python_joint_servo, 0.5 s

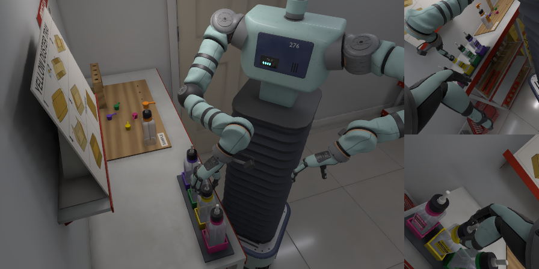R joints 56 13 -49 79 63 -134 140, 528 -49 177, 0 2 -100, 78 -63 -1, 28, tips 12 19 104, 18 60 106, 3 60 105. L joints 66 85 -91 131 78 -30 14, 337 211 182, 0 0 -100, -50 87 0, 81, tips 13 10 103, 18 -89 104, 3 -90 105. Torso joints 401. Base. Camera 1042 192 879, -68 -34 -65, -46 89 1
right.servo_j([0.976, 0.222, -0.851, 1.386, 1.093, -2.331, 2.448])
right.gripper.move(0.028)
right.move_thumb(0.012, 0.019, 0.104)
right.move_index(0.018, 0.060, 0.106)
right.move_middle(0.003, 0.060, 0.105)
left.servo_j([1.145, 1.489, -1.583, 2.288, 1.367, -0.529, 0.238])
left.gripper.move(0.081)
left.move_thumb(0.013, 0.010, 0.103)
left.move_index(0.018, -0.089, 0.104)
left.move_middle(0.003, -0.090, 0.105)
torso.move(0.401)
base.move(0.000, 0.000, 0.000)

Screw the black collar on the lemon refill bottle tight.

right.servo_j([0.974, 0.083, -0.734, 1.230, 1.130, -2.590, 2.754])
right.gripper.move(0.014)
right.move_thumb(0.014, 0.023, 0.104)
right.move_index(0.018, 0.058, 0.105)
right.move_middle(0.003, 0.058, 0.105)
left.servo_j([1.145, 1.488, -1.582, 2.288, 1.365, -0.530, 0.241])
